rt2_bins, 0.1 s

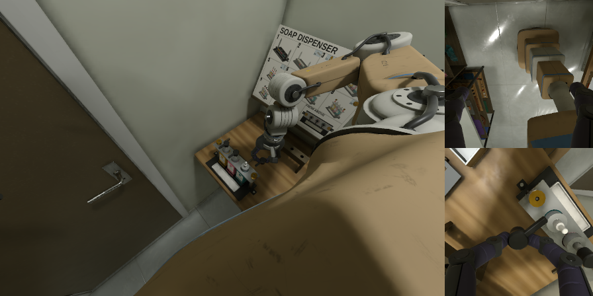R 216 -379 1036, 1 1 -100, 70 71 1, 15, tips 0 -17 146, 0 15 146. L 332 229 1364, -18 0 -98, 0 -100 0, 126, tips 0 75 146, 0 -74 147. Base. Head -40 55. Camera 70 -49 1583, 44 -37 -82, -64 -77 0

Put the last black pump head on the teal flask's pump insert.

0 137 139 133 128 128 128 254 128 128 128 128 128 128 128 128 128 128 128 128 0 128 128 128 128 128 128 128 128 128 128 128
